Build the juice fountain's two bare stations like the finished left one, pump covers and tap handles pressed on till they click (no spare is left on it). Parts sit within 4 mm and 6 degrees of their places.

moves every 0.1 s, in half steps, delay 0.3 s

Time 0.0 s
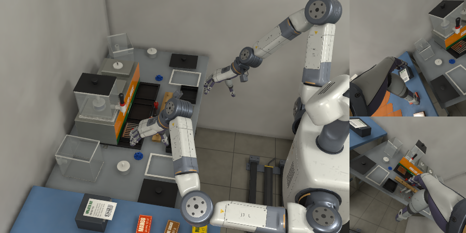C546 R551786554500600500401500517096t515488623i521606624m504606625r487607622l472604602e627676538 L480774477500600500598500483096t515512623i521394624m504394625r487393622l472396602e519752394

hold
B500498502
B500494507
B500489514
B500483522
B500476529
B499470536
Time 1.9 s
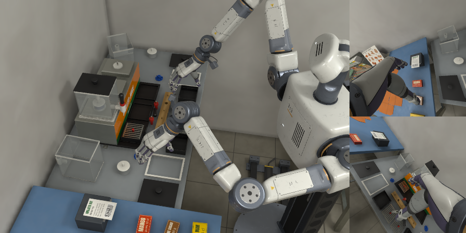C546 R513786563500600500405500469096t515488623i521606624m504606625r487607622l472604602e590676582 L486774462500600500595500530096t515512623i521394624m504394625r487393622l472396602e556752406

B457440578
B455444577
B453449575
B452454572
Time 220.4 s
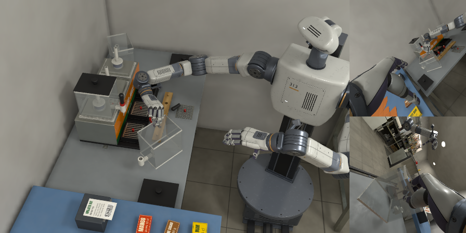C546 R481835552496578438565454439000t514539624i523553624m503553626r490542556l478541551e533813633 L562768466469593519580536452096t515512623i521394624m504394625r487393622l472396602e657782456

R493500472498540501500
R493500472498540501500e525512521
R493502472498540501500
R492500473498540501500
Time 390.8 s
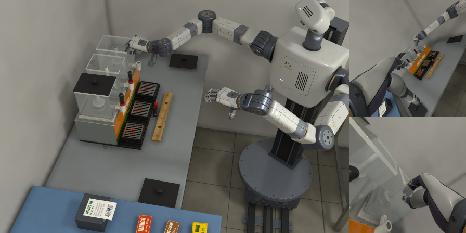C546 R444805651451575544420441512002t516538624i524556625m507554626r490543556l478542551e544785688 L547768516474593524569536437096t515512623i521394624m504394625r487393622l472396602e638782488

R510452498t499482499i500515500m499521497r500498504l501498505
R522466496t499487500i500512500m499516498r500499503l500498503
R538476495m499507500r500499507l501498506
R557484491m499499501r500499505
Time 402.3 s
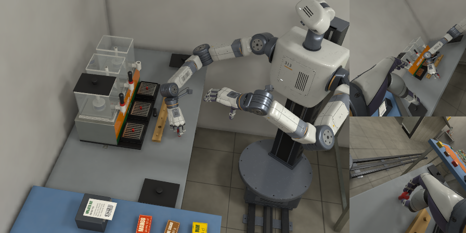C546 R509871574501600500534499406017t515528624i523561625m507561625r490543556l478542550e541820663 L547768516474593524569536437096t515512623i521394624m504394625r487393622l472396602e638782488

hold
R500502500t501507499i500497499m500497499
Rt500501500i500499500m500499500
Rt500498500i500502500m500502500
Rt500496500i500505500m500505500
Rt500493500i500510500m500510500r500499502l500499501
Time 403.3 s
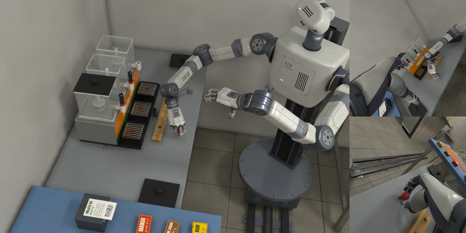C546 R509872574501600500534499406030t515523624i524568625m507568625r490543557l478542551e541821663 L547768516474593524569536437096t515512623i521394624m504394625r487393622l472396602e638782488

R500462500r500499505l501499504
R500448500r500499504
R500448500r500500502
R500464500r500500501l500500501
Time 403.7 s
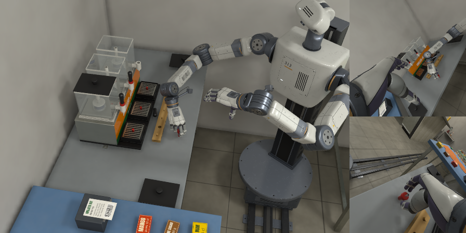C546 R509869574501600500534499406035t515522624i524572625m507572625r490541563l478539557e541820664 L547768516474593524569536437096t515512623i521394624m504394625r487393622l472396602e638782488

R499482498
hold
R500498500
hold
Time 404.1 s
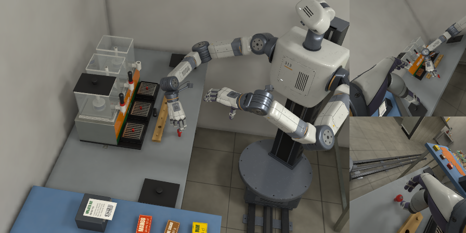C546 R509861574501600500534499406035t515522624i524572625m507572625r490540565l479539559e539817665 L547768516474593524569536437096t515512623i521394624m504394625r487393622l472396602e638782488

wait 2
Rt500499500i500501501m499499500
Rt500492501i499510502m499491496
Rt500480502i496522502m498479480
Rt500471500i494529499m500474461
Rt500474497i494524496m501481460
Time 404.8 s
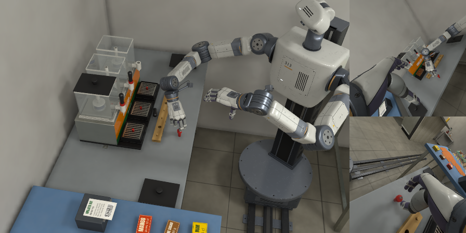C546 R509860574501600500534499406035t515522624i524572625m507572625r490540566l479539560e539816665 L547768516474593524569536437096t515512623i521394624m504394625r487393622l472396602e638782488

Ri495513497m501493474
Rm500500487
Rm500500493
hold
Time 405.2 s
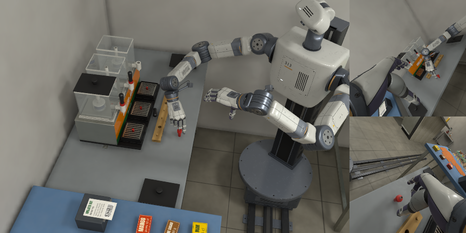C546 R509860574501600500534499406063t515494625i518601625m506545589r490540566l479539560e539816665 L547768516474593524569536437096t515512623i521394624m504394625r487393622l472396602e638782488

R493502508500502500500t500516501i499490501
R481504525500506504500i499488501e502482523
R466508545497510508500t500509501i500487501
R452510562497514512500t500504500i500496500
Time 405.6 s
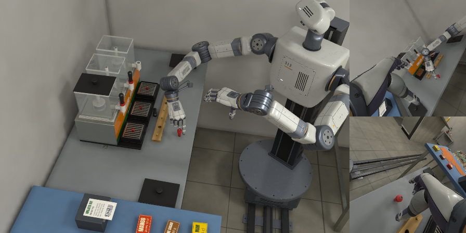C546 R509860574501600500534499406070t515488623i516604624m506544575r490540566l479539560e539816665 L547768516474593524569536437096t515512623i521394624m504394625r487393622l472396602e638782488

R444512573495516513500t500503500i500499500
R437512578496518515500t500509500i500495500m500500499r500500499l500501499
R437514581496518515500t500504500i500498500m500500499r499500500l500501500
R436514579496518515500t500499500m500501500
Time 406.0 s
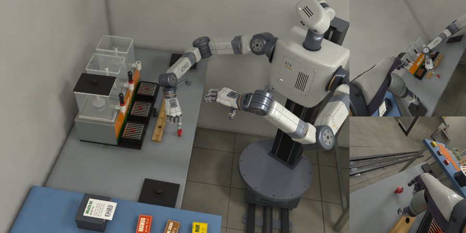C546 R503862581497600499528500404050t515502624i515591626m506543574r490540566l479539560e540812671 L547768516474593524569536437096t515512623i521394624m504394625r487393622l472396602e638782488

R437514578496518515500m500500501r500500501l500500501
R437514578496518515500
R443512571496516515500
R455510559497514512500
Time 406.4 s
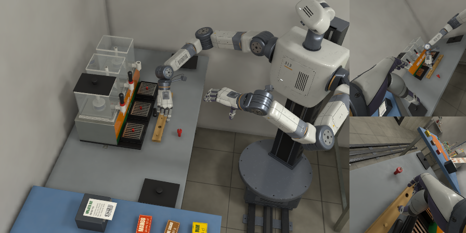C546 R490864597486599497516499401043t515508624i515589626m506544574r490540565l478540559e544805681 L547768516474593524569536437096t515512623i521394624m504394625r487393622l472396602e638782488

R470508539497510508500e508492512
R483504521500504504500e503494505
R493502508
hold
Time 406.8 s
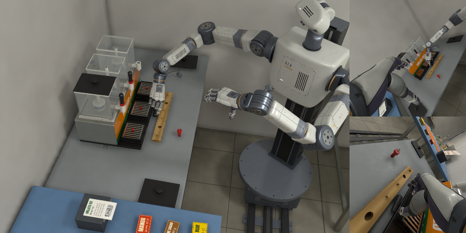C546 R478867611477597496505497400046t515505624i515589626m506543575r490540566l478539560e547801687 L547768516474593524569536437096t515512623i521394624m504394625r487393622l472396602e638782488

hold
R500500500
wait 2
R500518500496500500500
R499538498494500501500
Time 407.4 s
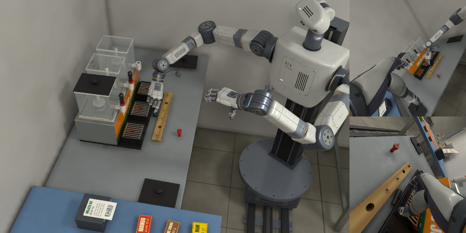C546 R476867614475597496504497400046t515505624i515589626m506543575r490540566l478539560e547801687 L547768516474593524569536437096t515512623i521394624m504394625r487393622l472396602e638782488

R502554499
R501552497498500501500
R500536500
R500518500
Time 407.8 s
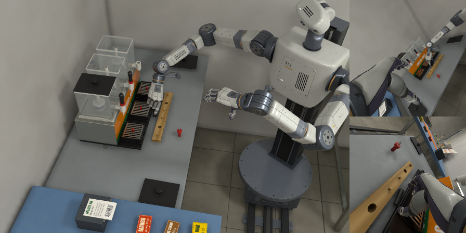C546 R476872614474596494504494400046t515505624i515589626m506543575r490540566l478539560e548804687 L547768516474593524569536437096t515512623i521394624m504394625r487393622l472396602e638782488

hold
hold
R500500500
hold
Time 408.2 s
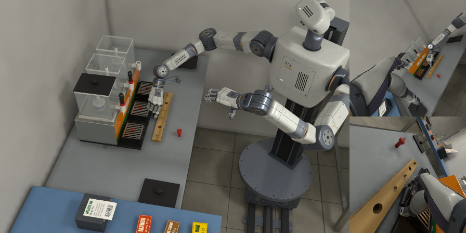C546 R476878614474596493504494400046t515505624i515589626m506543575r490540566l478539560e549810685 L547768516474593524569536437096t515512623i521394624m504394625r487393622l472396602e638782488

hold
Rt500505500i500496500
hold
Rt500505500i500496500
Rt500505500i500496500
Rt500504500i500496500
Rt500504500i500496500
Rt500503500i500495500
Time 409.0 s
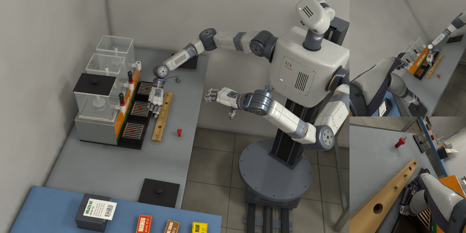C546 R476878614474596493504494400039t515510624i515585626m506543575r490540566l478539560e549810685 L547768516474593524569536437096t515512623i521394624m504394625r487393622l472396602e638782488

Rt500501500i500499500
Rt500505500i500495500m500500498r500500499l501500498
Rt500508499i501492499m500500497r500500497
R500492500m500500497l501500497
R500478500t501509499i501491499m500500497r500500497
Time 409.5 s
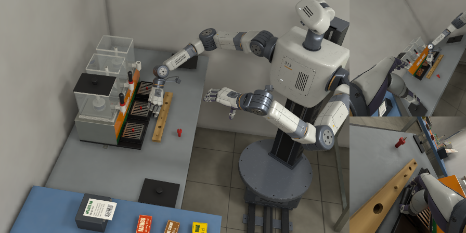C546 R476878614474596493504494400035t515512624i515582626m506543575r490540566l478539560e549810685 L547768516474593524569536437096t515512623i521394624m504394625r487393622l472396602e638782488

R500466500m500500497r500500497l501500497
R500466500m500500497r500500497
R500474500m500500497r500500497l500500498
R500488500m500500497r500500497l500500498
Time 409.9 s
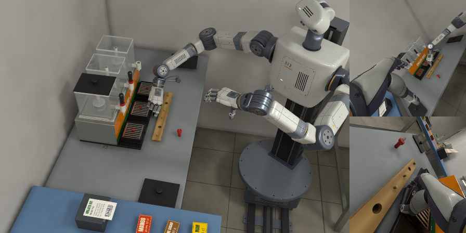C546 R476876614474596493504494400033t515514624i515580625m506544571r490540563l479539557e549809685 L547768516474593524569536437096t515512623i521394624m504394625r487393622l472396602e638782488

R500496500
Ri500491499m500500497r500501497l500501498
hold
R500496500m500500497l500501498
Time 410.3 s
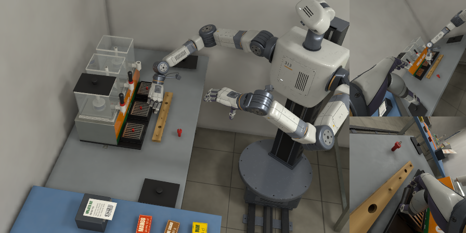C546 R476871614474596493504494400033t516514624i515580625m506544568r490540560l479539554e549806687 L547768516474593524569536437096t515512623i521394624m504394625r487393622l472396602e638782488

R500480500e496478506
R502460499m500501498r499501499l500501499
R508454498499500503500
R517460494499500507500
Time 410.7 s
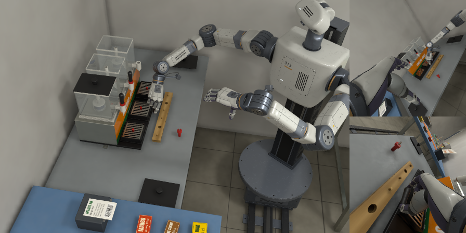C546 R476871614474596493504494400033t516514624i515580625m506544564r490541557l479540552e549805687 L547768516474593524569536437096t515512623i521394624m504394625r487393622l472396602e638782488

R525474492499502512500r500502499
R533490491499502516500
R546510489499502521500
R560524487499502527500
